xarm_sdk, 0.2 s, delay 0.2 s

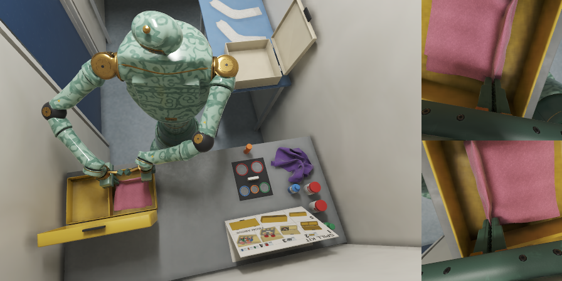R 441 -273 39, 10 19 -98, 98 18 13, 3. L 416 -125 37, 16 -14 -98, -97 -18 -13, 4. Base. Camera 704 123 1304, -37 6 -93, 0 100 7
right.set_servo_cartesian([441.3, -272.8, 39.2, 172.2, -9.8, 101.5])
right.set_gripper_position(26)
left.set_servo_cartesian([415.9, -125.4, 36.7, -172.4, -9.5, -80.6])
left.set_gripper_position(27)
base.move(0.0, 0.0, 0.0)

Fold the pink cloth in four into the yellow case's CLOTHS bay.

right.set_servo_cartesian([437.9, -273.3, 31.9, 173.7, -9.8, 101.3])
right.set_gripper_position(41)
left.set_servo_cartesian([412.0, -125.7, 29.5, -173.4, -9.6, -80.5])
left.set_gripper_position(37)
